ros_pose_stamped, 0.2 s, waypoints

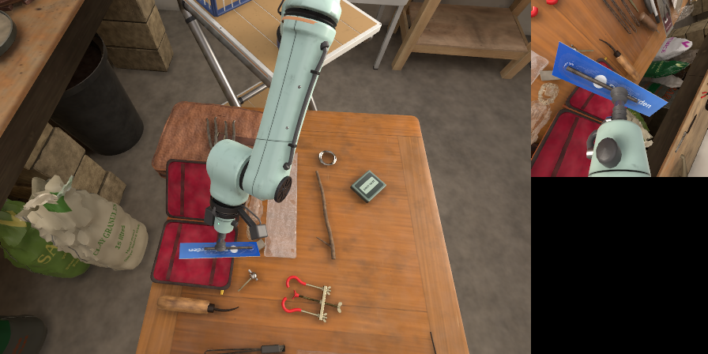R 664 -661 174, 35 -54 -77, 18 -76 62, 0. Camera 811 -650 757, -34 26 -90, 62 78 0
pose: {position: {x: 0.6638, y: -0.6613, z: 0.1741}, orientation: {x: 0.929, y: 0.144, z: 0.140, w: 0.311}}
gripper: {position: 0.0000}

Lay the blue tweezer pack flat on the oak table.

pose: {position: {x: 0.6888, y: -0.6298, z: 0.1841}, orientation: {x: 0.902, y: 0.197, z: 0.160, w: 0.350}}
